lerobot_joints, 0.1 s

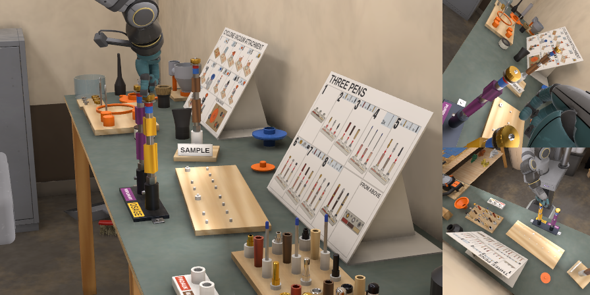R joints 34 20 54 108 19 36 -63, 460 187 1030, 0 0 -100, 43 90 0, 29, tips 13 11 92, 13 68 92, 5 36 62. Torso joints 578. Base. Camera 163 -1246 1339, 29 92 -28, 95 -30 -1
{"j1.pos": 34.2, "j2.pos": 19.9, "j3.pos": 54.3, "j4.pos": 107.9, "j5.pos": 19.3, "j6.pos": 36.3, "j7.pos": -62.8, "grip.pos": 36, "thumb_x.pos": 12.7, "thumb_y.pos": 10.6, "thumb_z.pos": 91.5, "index_x.pos": 12.9, "index_y.pos": 68.4, "index_z.pos": 92.0, "middle_x.pos": 5.3, "middle_y.pos": 36.5, "middle_z.pos": 62.3, "t1.pos": 578.1, "forward.pos": 0.0, "left.pos": 0.0, "turn_left.pos": 0.0}

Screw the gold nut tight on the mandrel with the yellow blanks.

{"j1.pos": 37.8, "j2.pos": 13.7, "j3.pos": 56.6, "j4.pos": 105.0, "j5.pos": 22.9, "j6.pos": 44.1, "j7.pos": -62.2, "grip.pos": 40, "thumb_x.pos": 12.3, "thumb_y.pos": 7.8, "thumb_z.pos": 91.7, "index_x.pos": 12.6, "index_y.pos": 70.2, "index_z.pos": 92.7, "middle_x.pos": 5.3, "middle_y.pos": 36.4, "middle_z.pos": 61.6, "t1.pos": 578.1, "forward.pos": 0.0, "left.pos": 0.0, "turn_left.pos": 0.0}
